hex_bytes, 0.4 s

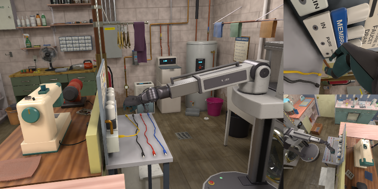R -110 493 1265, -24 76 61, -96 -29 -2, 10, tips 15 27 122, 15 68 123, 6 36 87, -9 31 78, -19 32 70. Base. Camera 591, -1 30 96, 100 4 0

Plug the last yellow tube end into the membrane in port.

65B834A8177066F4F9E47800800800800800800800800800800800800800800800800800800
